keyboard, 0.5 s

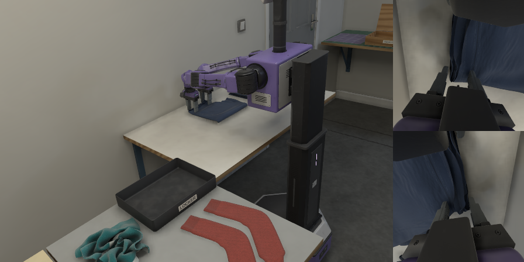R -22 872 2078, -2 100 -1, -73 -1 68, 49. L -110 871 1977, 1 100 2, 74 1 -68, 49. Base. Camera 900, -5 46 89, 100 10 0

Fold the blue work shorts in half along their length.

R> a5 r2 w4 i7 j6 L> a4 r3 w5 i7 j6
